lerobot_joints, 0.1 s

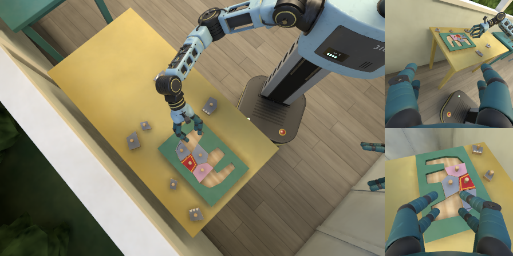R joints 1 54 10 91 90 -75 32, 496 -389 107, 43 54 -73, 78 -62 0, 38, tips 19 -27 131, 19 27 131, -19 27 131, -19 -27 131. L joints -7 48 19 134 -84 74 -103, 405 186 248, 37 -77 -52, -77 -57 30, 112, tips 19 66 131, 19 -66 131, -19 -66 131, -19 66 131. Torso joints 680. Base. Camera 656 -310 976, -20 -9 -97, -38 92 -1
{"right_j1.pos": 1.3, "right_j2.pos": 54.2, "right_j3.pos": 9.6, "right_j4.pos": 91.5, "right_j5.pos": 89.9, "right_j6.pos": -75.4, "right_j7.pos": 32.4, "right_grip.pos": 34, "right_thumb_x.pos": 18.6, "right_thumb_y.pos": -27.2, "right_thumb_z.pos": 131.1, "right_index_x.pos": 18.6, "right_index_y.pos": 27.2, "right_index_z.pos": 131.5, "right_middle_x.pos": -18.6, "right_middle_y.pos": 26.5, "right_middle_z.pos": 131.4, "right_ring_x.pos": -18.6, "right_ring_y.pos": -26.6, "right_ring_z.pos": 131.2, "left_j1.pos": -7.1, "left_j2.pos": 47.8, "left_j3.pos": 18.7, "left_j4.pos": 133.7, "left_j5.pos": -84.4, "left_j6.pos": 74.5, "left_j7.pos": -102.9, "left_grip.pos": 100, "left_thumb_x.pos": 18.6, "left_thumb_y.pos": 66.1, "left_thumb_z.pos": 131.0, "left_index_x.pos": 18.6, "left_index_y.pos": -66.2, "left_index_z.pos": 131.0, "left_middle_x.pos": -18.6, "left_middle_y.pos": -66.2, "left_middle_z.pos": 131.0, "left_ring_x.pos": -18.6, "left_ring_y.pos": 66.2, "left_ring_z.pos": 131.0, "t1.pos": 679.5, "forward.pos": 0.0, "left.pos": 0.0, "turn_left.pos": 0.0}

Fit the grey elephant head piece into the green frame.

{"right_j1.pos": -12.0, "right_j2.pos": 55.5, "right_j3.pos": 24.4, "right_j4.pos": 91.5, "right_j5.pos": 94.0, "right_j6.pos": -79.6, "right_j7.pos": 26.0, "right_grip.pos": 34, "right_thumb_x.pos": 18.6, "right_thumb_y.pos": -27.5, "right_thumb_z.pos": 131.1, "right_index_x.pos": 18.6, "right_index_y.pos": 27.3, "right_index_z.pos": 131.4, "right_middle_x.pos": -18.6, "right_middle_y.pos": 26.5, "right_middle_z.pos": 131.0, "right_ring_x.pos": -18.6, "right_ring_y.pos": -26.4, "right_ring_z.pos": 131.0, "left_j1.pos": -7.1, "left_j2.pos": 47.8, "left_j3.pos": 18.7, "left_j4.pos": 133.7, "left_j5.pos": -84.5, "left_j6.pos": 74.4, "left_j7.pos": -102.8, "left_grip.pos": 100, "left_thumb_x.pos": 18.6, "left_thumb_y.pos": 66.1, "left_thumb_z.pos": 131.0, "left_index_x.pos": 18.6, "left_index_y.pos": -66.2, "left_index_z.pos": 131.0, "left_middle_x.pos": -18.6, "left_middle_y.pos": -66.2, "left_middle_z.pos": 131.0, "left_ring_x.pos": -18.6, "left_ring_y.pos": 66.2, "left_ring_z.pos": 131.0, "t1.pos": 679.5, "forward.pos": 0.0, "left.pos": 0.0, "turn_left.pos": 0.0}
